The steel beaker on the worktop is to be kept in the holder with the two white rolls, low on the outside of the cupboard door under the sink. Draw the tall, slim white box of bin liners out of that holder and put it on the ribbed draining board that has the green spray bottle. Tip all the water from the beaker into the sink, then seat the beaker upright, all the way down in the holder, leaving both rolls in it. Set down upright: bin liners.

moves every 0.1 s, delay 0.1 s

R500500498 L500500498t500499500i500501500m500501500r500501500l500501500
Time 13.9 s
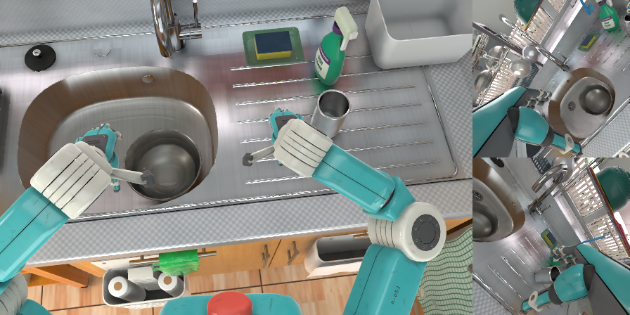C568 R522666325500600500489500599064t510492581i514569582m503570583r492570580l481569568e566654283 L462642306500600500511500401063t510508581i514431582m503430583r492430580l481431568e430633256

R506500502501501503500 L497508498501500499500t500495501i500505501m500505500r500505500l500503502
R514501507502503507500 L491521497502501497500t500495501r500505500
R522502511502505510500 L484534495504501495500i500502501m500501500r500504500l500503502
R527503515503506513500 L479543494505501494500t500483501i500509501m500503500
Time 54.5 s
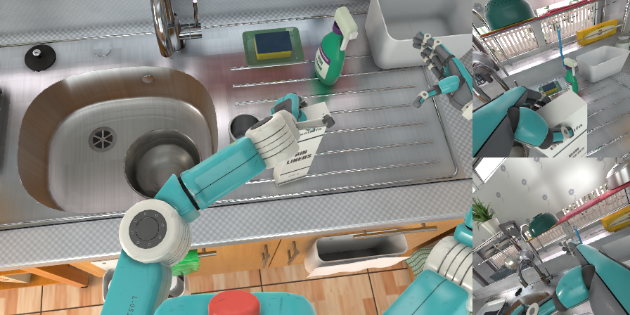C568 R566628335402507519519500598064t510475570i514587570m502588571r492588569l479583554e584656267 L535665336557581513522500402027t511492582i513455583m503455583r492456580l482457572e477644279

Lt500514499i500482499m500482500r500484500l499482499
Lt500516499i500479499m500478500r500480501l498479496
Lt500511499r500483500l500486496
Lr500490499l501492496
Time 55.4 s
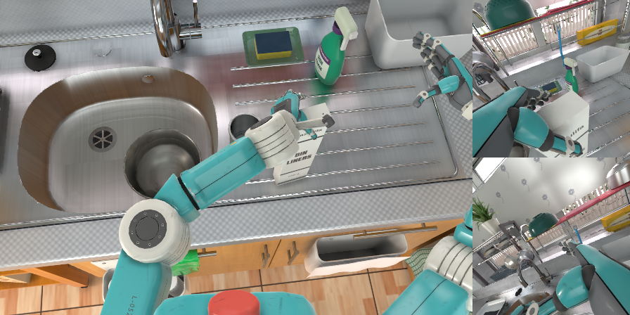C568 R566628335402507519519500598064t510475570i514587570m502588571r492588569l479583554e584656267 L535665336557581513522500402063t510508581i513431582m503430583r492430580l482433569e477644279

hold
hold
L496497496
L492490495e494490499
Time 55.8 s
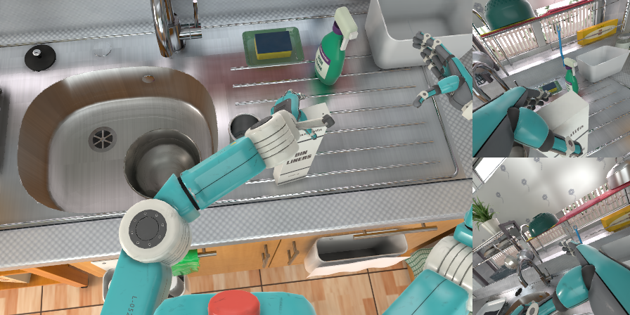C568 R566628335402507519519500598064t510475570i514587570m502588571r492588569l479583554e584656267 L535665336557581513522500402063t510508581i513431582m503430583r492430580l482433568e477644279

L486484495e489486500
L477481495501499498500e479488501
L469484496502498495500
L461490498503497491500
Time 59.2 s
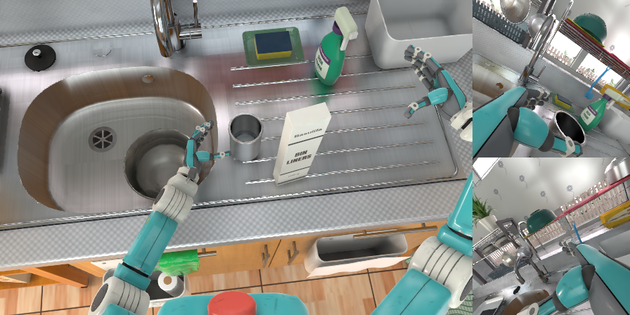C568 R566638335402507519519500598064t510475570i514587570m502588571r492588569l479583554e582667269 L496701342587507548548500412063t510508581i513431582m503430583r492430580l482432568e454698260

R498519497e496522505 L499519498e502522502
R498519498e497522505 L499520498e502522502
R498521498e496523505 L499520498e503523501
R499518497e496521506 L499517498e504523501
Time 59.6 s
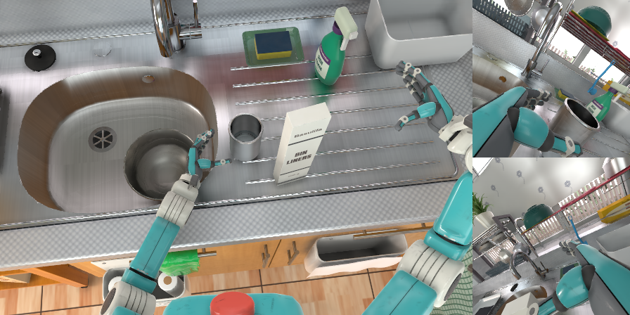C568 R566647335402507519519500598064t510475570i514587570m502588571r492588569l479583554e581678270 L496711342587507548548500412063t510508581i513431582m503430583r492430580l482432568e455708259

R499511497e496515507 L499510498e504520501
L500503498
hold
hold
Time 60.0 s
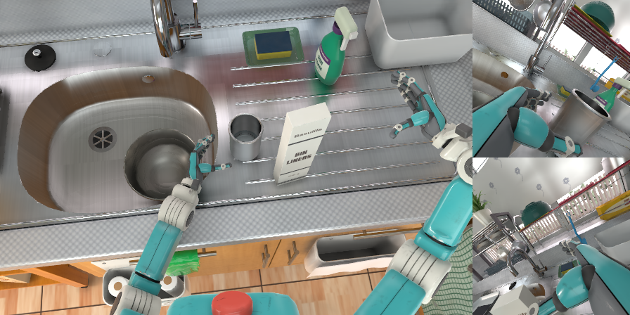C568 R566652335402507519519500598064t510475570i514587570m502588571r492588569l479583554e580684272 L496716342587507548548500412063t510508581i513431582m503430583r492430580l482432568e456717259

hold
hold
Li500499500
Lt500504499i500495498m500498499r500499500
L499499498t500510496i500489494m500492496r500495498l500497498
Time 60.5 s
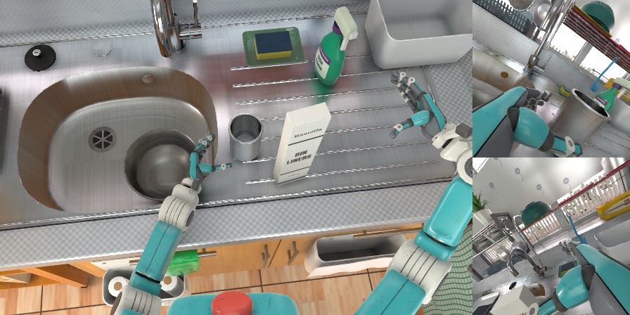C568 R566652335402507519519500598064t510475570i514587570m502588571r492588569l479583554e580684272 L496716342587507548548500412063t510508581i513430582m503430583r492430580l482432568e456717259

Lt500514492i500485490m500487492r500489494l499494496
Lt500513490i500486490m500486490r500487492l498488491
Li501489491m500489491r500488491l498488489
Li501494494m500494495
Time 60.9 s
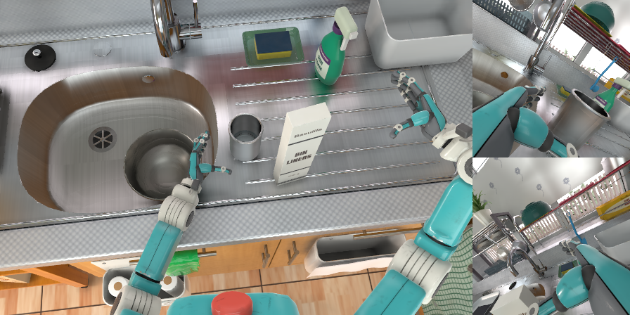C568 R566652335402507519519500598064t510475570i514587570m502588571r492588569l479583554e580684272 L496716342587507548548500412063t510523572i513416574m503416574r492418574l481424563e456717259

Li500496496r500496496
Ll500497497
Li500498497l499497497
L504502501
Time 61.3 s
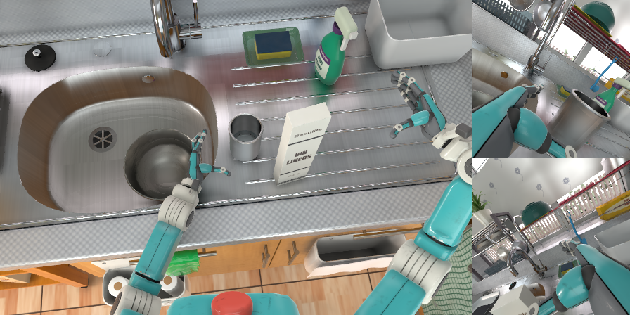C568 R566652335402507519519500598064t510475570i514587570m502588571r492588569l479583554e580684272 L496716342587507548548500412063t510525570i514413572m503412571r492412569l480419557e456717259

L510505504
L515507507
L517508508i500498497l500499499
L517507508500499501500i500498497
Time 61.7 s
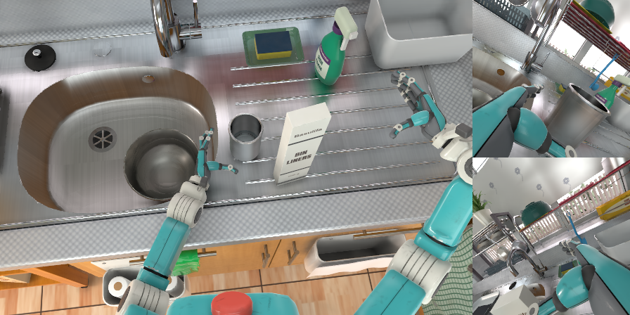C568 R566652335402507519519500598064t510475570i514587570m502588571r492588569l479583554e580684272 L501718345587507548548500412063t510525570i514413572m503412571r492412568l479418555e460715261

L517505507i500498498
L516502507500500500500
L514500506
R498499498 L511499504
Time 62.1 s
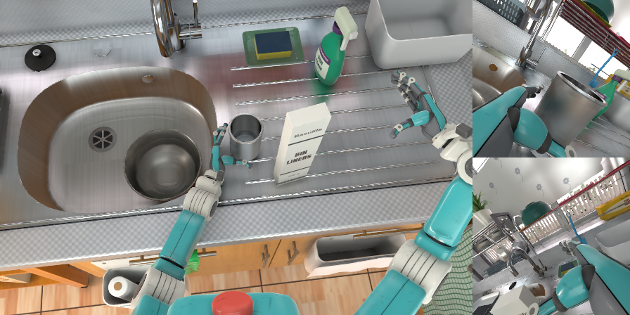C568 R566652335402507519519500598064t510475570i514587570m502588571r492588569l479583554e580684272 L508720349587507549549500413063t510525570i513413572m503412571r492412568l479417554e468712265

L508499503
L504499500
L501498498i501499497
Li501499497
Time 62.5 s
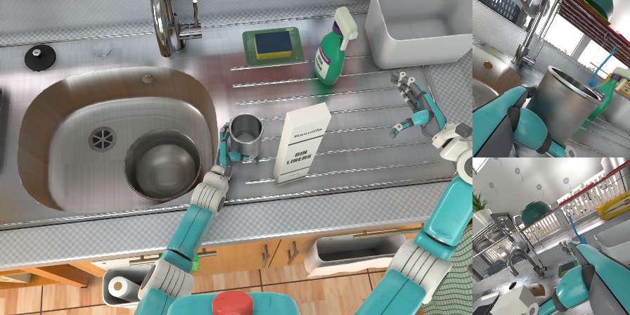C568 R566652335402507519519500598064t510475570i514587570m502588571r492588569l479583554e580684272 L512721351587507549549500413063t510525570i514412571m503412571r492412568l479417554e472708269

Li500501499
hold
hold
hold
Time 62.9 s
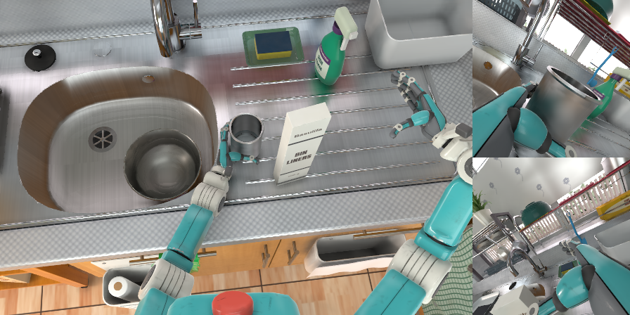C568 R566652335402507519519500598064t510475570i514587570m502588571r492588569l479583554e580684272 L512721351587507549549500413063t510525570i514413570m503412571r492412568l479417554e472708269

L498498496
hold
L499499496
hold
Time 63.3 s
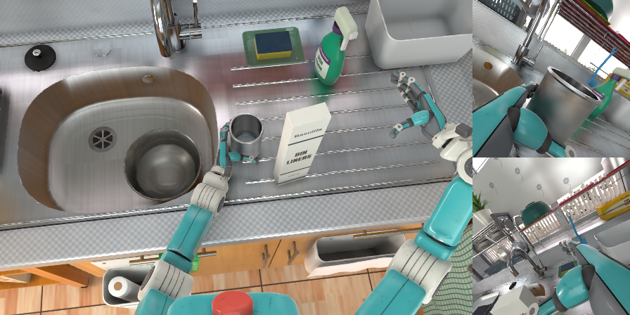C568 R566652335402507519519500598064t510475570i514587570m502588571r492588569l479583554e580684272 L511721350587507549549500413063t510525570i514413570m503412571r492412568l479417554e472708269

hold
Lt500496504i500505504m500505504r500505504l502504505
hold
Lm500505504r500505504l501504505
Lt500498501i500504503m500505503r500505504l501504504
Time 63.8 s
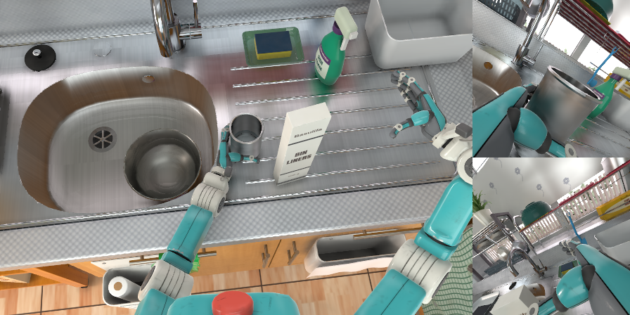C568 R566652335402507519519500598064t510475570i514587570m502588571r492588569l479583554e580684272 L512721350587507549549500413063t510522573i514417573m503416574r492416572l481420558e472708268

Lt500498501i500504503m500505503r500505503l501504504
Lt500498501i500504503m500505503r500505503l500504504
Lt500497502i500499500m500504503r500505503l500504504
Lt500496503i500498499m500505503r500504503l500504503
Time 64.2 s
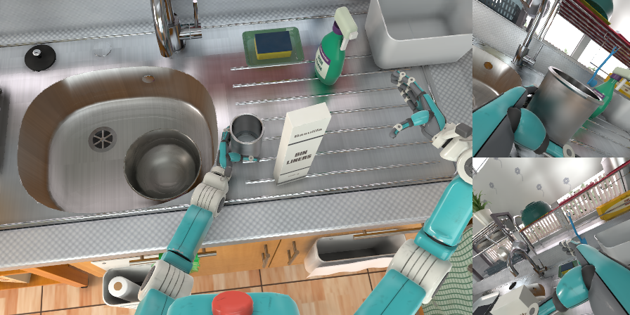C568 R566652335402507519519500598064t510475570i514587570m502588571r492588569l479583554e580684272 L511721350587507549549500413063t510520574i514421576m503421577r492422575l482424562e472708268

Lt500496503m500505503r500504503l500508505
Lt500496502m500505503r500505503l500506504
Lt500496502m500500499r500506502
Lt500496502m500498499r500506501l500498499
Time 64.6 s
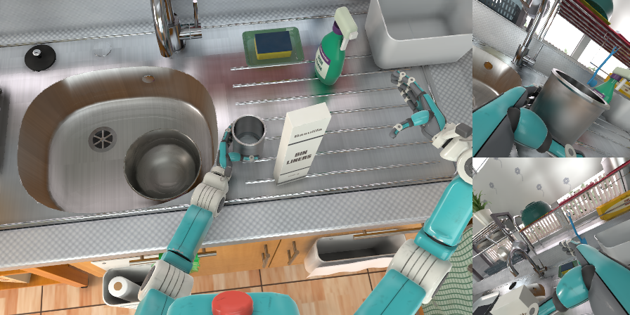C568 R566652335402507519519500598064t510475570i514587570m502588571r492588569l479583554e580684272 L511721350587507549549500413063t510514578i514419575m503427581r492428579l481432568e472708268

Lt500497502r500505501
Lt500497502r500501500
Lt500495502
Lt500492502i500505502m500502500r500497499
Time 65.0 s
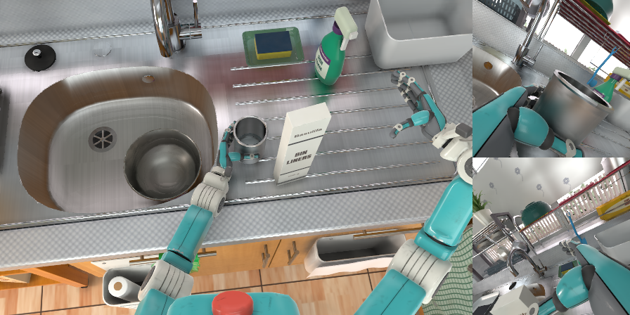C568 R566652335402507519519500598064t510475570i514587570m502588571r492588569l479583554e580684272 L512721350587507549549500413063t510512580i514419575m503424580r492432580l481430567e472708268

Lt501477503i500512505m500507501l500501500
L499498497t501463499i500518506m500511502
Lt502461496i500517505m500511502r500504501l500502501
Lt501465495i500515503m500512501r500507502l500500501
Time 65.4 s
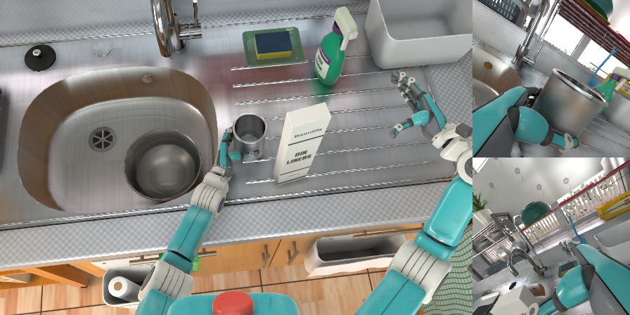C568 R566652335402507519519500598064t510475570i514587570m502588571r492588569l479583554e580684272 L512721350587507549549500413063t510502582i514427579m503426580r492427579l482430567e472708268

Lt501466495m500514501r501508502
hold
Lm500513501
L499497497
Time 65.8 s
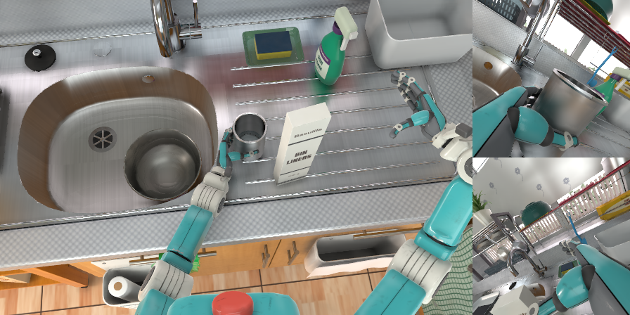C568 R566652335402507519519500598064t510475570i514587570m502588571r492588569l479583554e580684272 L512721350587507549549500413063t511501583i514427579m503427580r492428579l482431567e472708268

L499495497
L499492497
L499491497
L499493497
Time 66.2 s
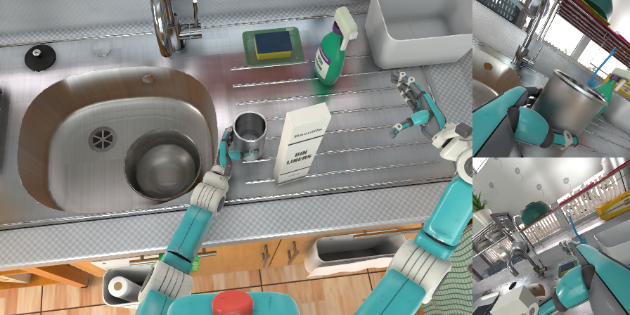C568 R566652335402507519519500598064t510475570i514587570m502588571r492588569l479583554e580684272 L512719350587507549549500413063t511501583i513427579m502427580r492428579l482431567e471709268

L499496497
L499497497
Lt500464495i500516503m501514502r500508502l500502501
Lt501461495i500519504m501517503
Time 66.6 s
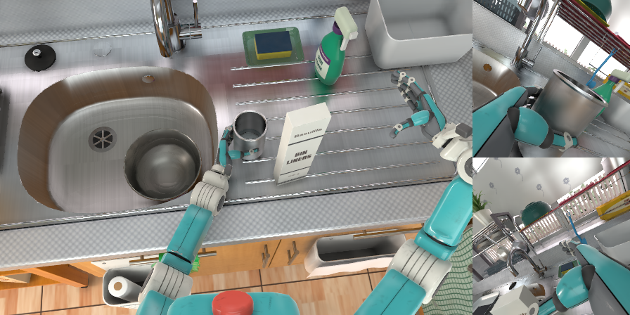C568 R566652335402507519519500598064t510475570i514587570m502588571r492588569l479583554e580684272 L511718350587507549549500413063t510501582i513427579m502427580r492428579l482431567e471709268

L499496497
L498490497
L493485496500499499500
L483483496501498499500t501459494i500516503m501515501l499500500
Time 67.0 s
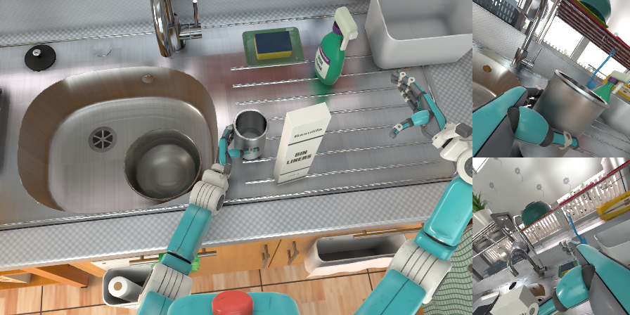C568 R566652335402507519519500598064t510475570i514587570m502588571r492588569l479583554e580684272 L511716350587507549549500413063t510502583i513429580m502428582r491429579l482433568e471710267

L473484496501496500500
L465486495501495500500e479505495
L459488495500494500500e474504495
L456489496500494499500
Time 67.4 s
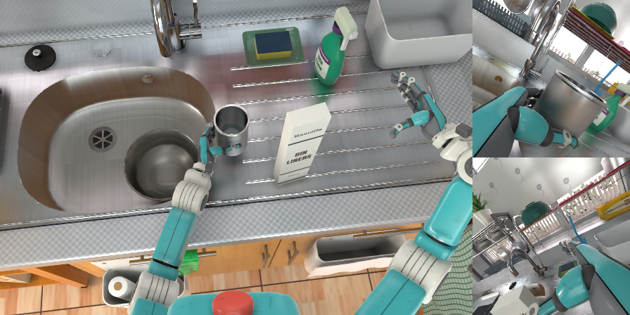C568 R566652335402507519519500598064t510475570i514587570m502588571r492588569l479583554e580684272 L499710349584507554554501416063t510502583i513428580m502428582r491429579l481432568e465713264

L456490496501494499500
L457489496501493500500
L457489496501493500500r501508502l500502501
L457490495501494500500
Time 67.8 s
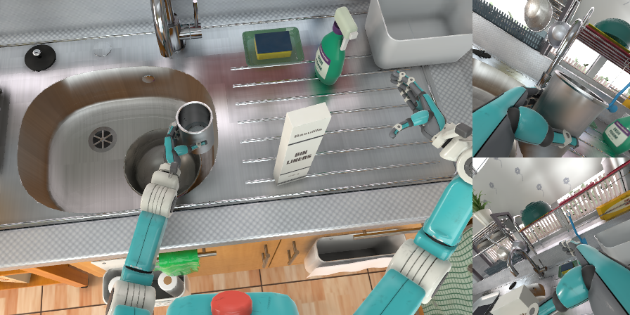C568 R566652335402507519519500598064t510475570i514587570m502588571r492588569l479583554e580684272 L483706349579506561561501421063t510501583i513428580m502428582r491429579l481432568e455714261

L457490495501494500500
L457491495500493500500r501509502l499500500
L457493494500493500500
L457496492500493501500
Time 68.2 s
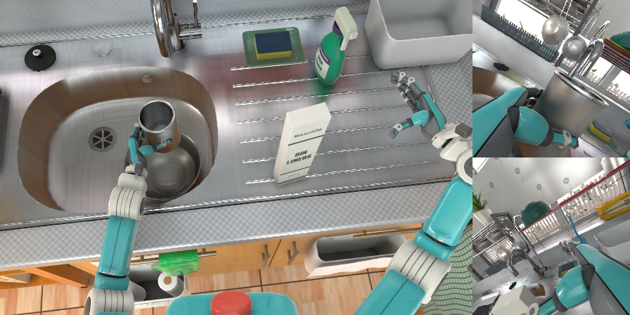C568 R566652335402507519519500598064t510475570i514587570m502588571r492588569l479583554e580684272 L462702348572506569569501428063t510501583i513428580m502428582r491429579l481433568e445713258

L457500490501493503500
L458505487500492504500
L458506486500492504500
L459507486500492504500
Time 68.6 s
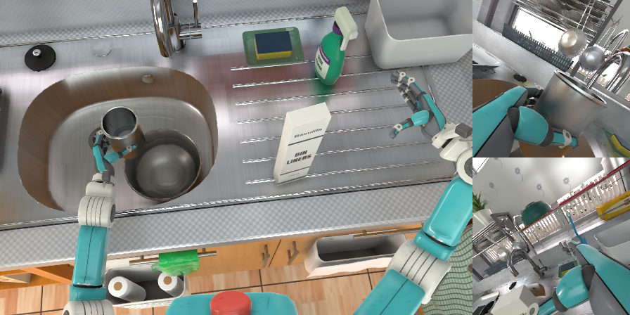C568 R566652335402507519519500598064t510475570i514587570m502588571r492588569l479583554e580684272 L446703345565508575575504434063t510501583i513428580m502428582r491429579l481433568e437711253

L459507486500492505500
L459507486500492505500
L459507486500492504500
L459507486500492504500
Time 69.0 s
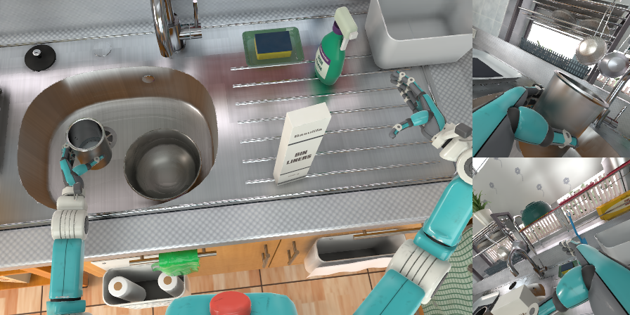C568 R566652335402507519519500598064t510475570i514587570m502588571r492588569l479583554e580684272 L428706340555512582582509444063t510501583i513428580m502428582r491429579l481432568e430709247

L459507486500492504500
L460507486500492504500
L463506487500492504500
L469504489500493504500i500516503m501514501r501510502l500501501
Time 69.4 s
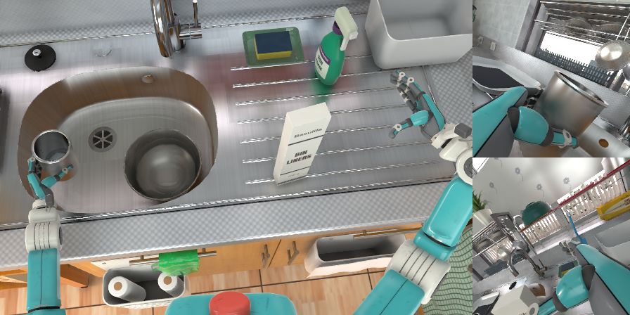C568 R566652335402507519519500598064t510475570i514587570m502588571r492588569l479583554e580684272 L408710334543516589588515455063t510501583i513428580m502428582r491429579l481432568e425705244

L478503492500495503500
hold
hold
L502499498
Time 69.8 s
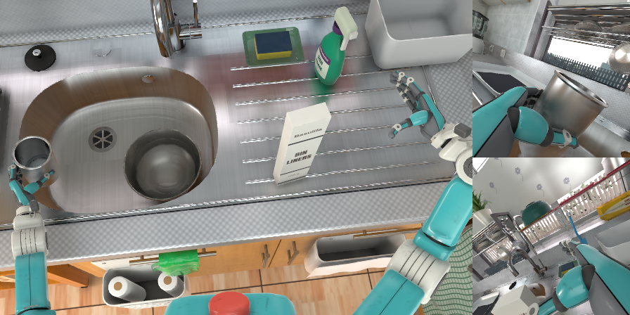C568 R566652335402507519519500598064t510475570i514587570m502588571r492588569l479583554e580684272 L400712332537517591590518460063t510501583i513428580m502428582r491429579l481432568e422702244

hold
L501499498500500502500
L502499498499500507500
L502499499497500511500
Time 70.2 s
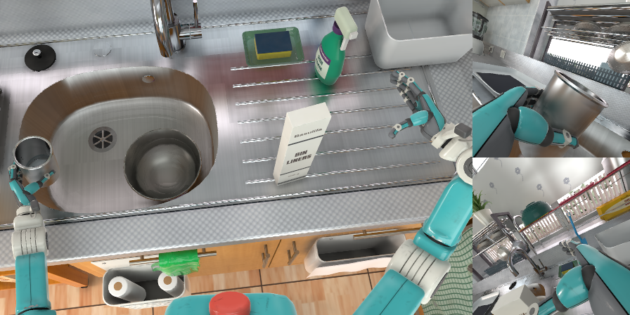C568 R566652335402507519519500598064t510475570i514587570m502588571r492588569l479583554e580684272 L400712332537518591590519460063t510501583i513428580m502428582r491429579l481432568e423702244

L503500499496500515500
L503500499496500517500
L503500498496500518500
L503500498496500519500
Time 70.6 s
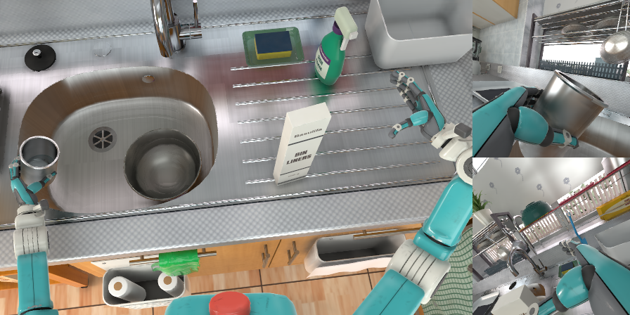C568 R566652335402507519519500598064t510475570i514587570m502588571r492588569l479583554e580684272 L401713332532529590584534458063t510501583i513428580m502428582r491429579l481432568e423703244

L503500499496500519500
L503500499496500518500
L504500499496501518500
L504500499496501518500t501459494i501515503m501513500r501511503l501501500
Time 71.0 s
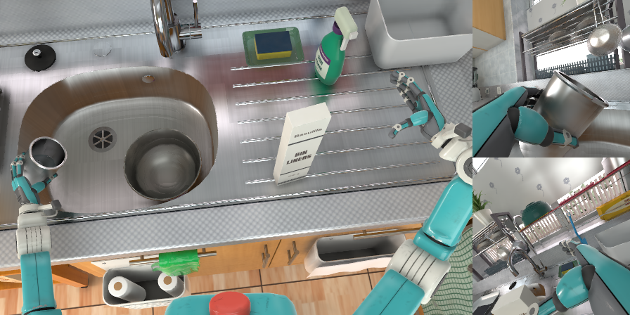C568 R566652335402507519519500598064t510475570i514587570m502588571r492588569l479583554e580684272 L401714332521544587570555455063t510501583i513428580m502428582r491429580l481433568e424704244

L503500499496500519500
L503501499496500519500r501512503l500499499
L502501498496500518500t500459494r501513502l500497498
L502501498496500518500
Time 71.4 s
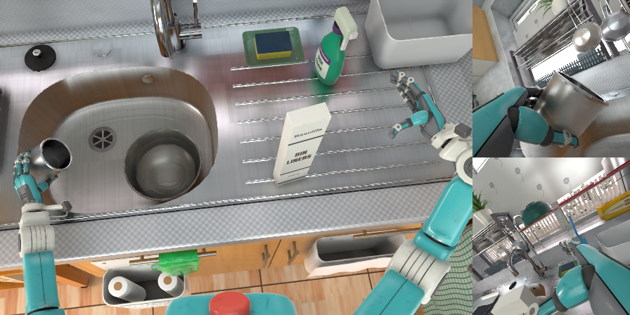C568 R566652335402507519519500598064t510475570i514587570m502588571r492588569l479583554e580684272 L402715333510552585555568452063t510501583i513428580m503428582r491429580l482433568e425705244

L502501498496500518500
L502501498496500518500
L502501499496500518500
L502501499496500519500
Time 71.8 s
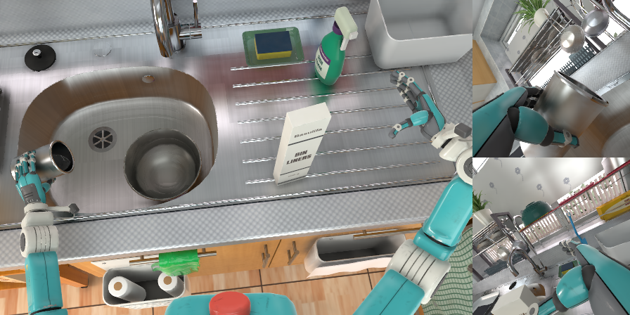C568 R566652335402507519519500598064t510475570i514587570m502588571r492588569l479583554e580684272 L402716332493558581533578447063t510501583i513428580m503428582r491429580l481430566e426706244

L502501499496500519500
L502501498496500518500
L502501498496500518500
L502501498496500518500
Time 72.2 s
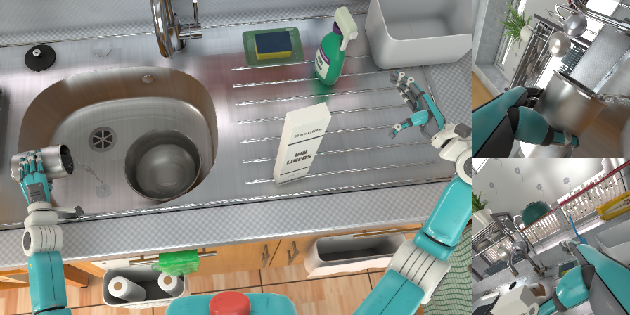C568 R566652335402507519519500598064t510475570i514587570m502588571r492588569l479583554e580684272 L402717333477559578511581442063t511501583i514428580m503428582r491429580l481430566e427707244

L502500499496500518500
L501500499496500518500
L501500498496500519500
L501501498496500519500t498459494i500514503
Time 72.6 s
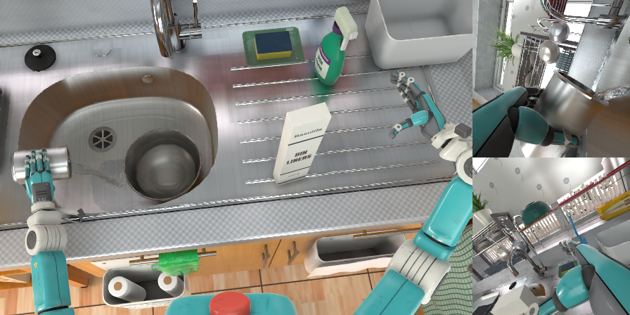C568 R566652335402507519519500598064t510475570i514587570m502588571r492588569l479583554e580684272 L402717333464556575492578438063t511501583i514428580m503428582r491429580l482430566e428708244

L501501498496500518500
L501501498497500516500
L500501499497500514500
L500500499498500510500
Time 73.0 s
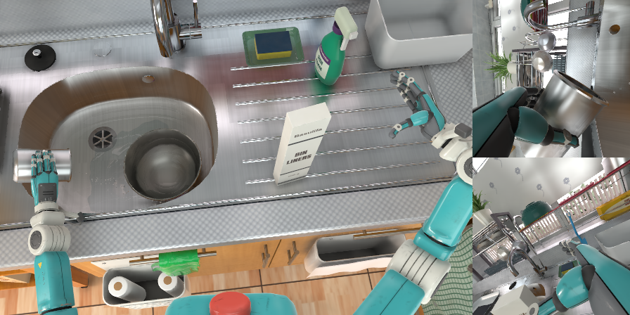C568 R566652335402507519519500598064t510475570i514587570m502588571r492588569l479583554e580684272 L402718332450548572472570434063t510501583i513428580m503428581r491429580l482430566e429710244

hold
L501499498500500501500
hold
hold
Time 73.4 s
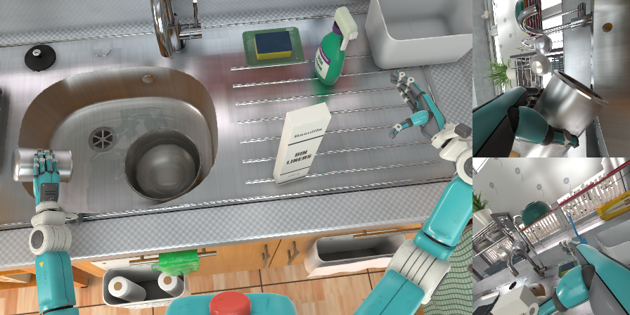C568 R566652335402507519519500598064t510475570i514587570m502588571r492588569l479583554e580684272 L402718333446545571466566433063t510501583i513428580m503428581r491429580l482430566e429710244

hold
hold
L501500499
L501500500
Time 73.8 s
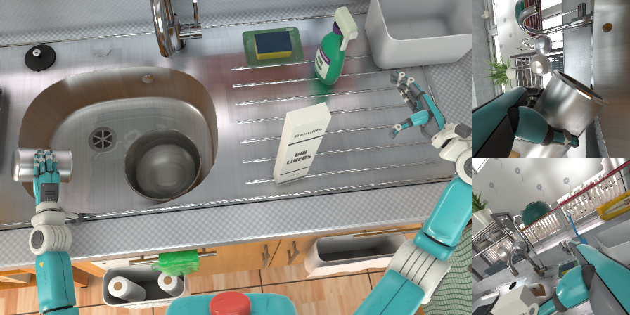C568 R566652335402507519519500598064t510475570i514587570m502588571r492588569l479583554e580684272 L402718333446545571466566433063t510501583i513428580m503428581r491429580l482430566e429710244

hold
hold
hold
hold
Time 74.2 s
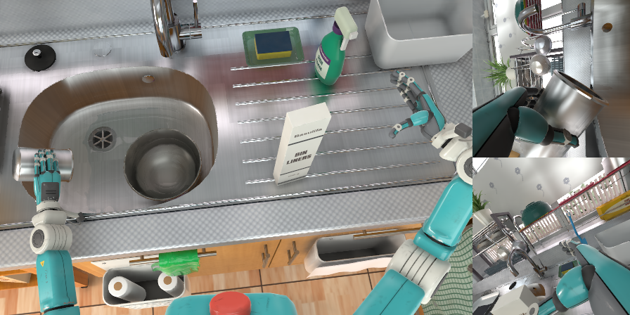C568 R566652335402507519519500598064t510475570i514587570m502588571r492588569l479583554e580684272 L402718333446545571466566433063t510501583i513428580m503428581r491429580l482430566e430710245

L500498498501500495500
L500497498502500490500
L500496498503500486500
L499496497504500483500
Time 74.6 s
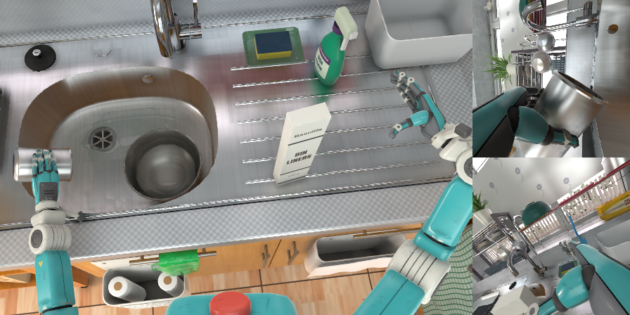C568 R566652335402507519519500598064t510475570i514587570m502588571r492588569l479583554e580684272 L402718333449548571471569433063t510501583i513428580m503428581r491429580l482430566e429709245

L499496497505500482500
L499496498505500481500t497459493r502514502
L499495498504500481500
L499495497504500481500
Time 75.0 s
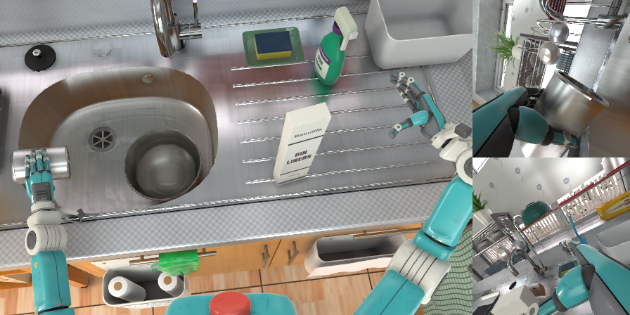C568 R566652335402507519519500598064t510475570i514587570m502588571r492588569l479583554e580684272 L402717333465556575493579438063t509501583i514428580m503428581r492429580l482430566e428708244

L499496497504500482500
L500496496504501482500
L501496494502501481500t500460494i500513503
L502496492501502481500
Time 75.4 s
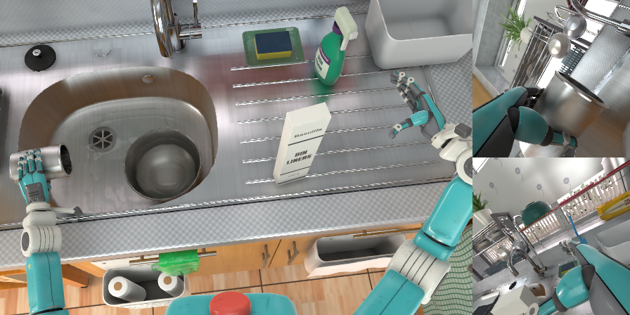C568 R566652335402507519519500598064t510475570i514587570m502588571r492588569l479583554e580684272 L402715332481559578515581443063t508501583i514428580m503428581r492428580l482430566e426707243

L502495490499503481500
L503494489498503481500t501460494r501515503
L503495488498503481500
L503495488499503482500
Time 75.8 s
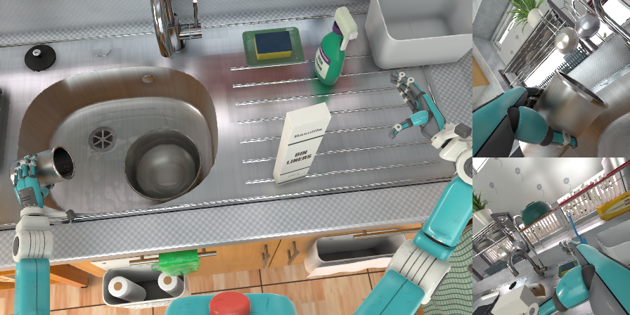C568 R566652334402507519519500598064t510475570i514587570m502588571r492588569l479583554e580684272 L404714328501563577534572440063t509501583i514428580m503428581r492428580l482430566e421702239

L503496488498503482500
L504496488498504481500
L504495488498504481500t502460494r500515502
L503495488499503481500
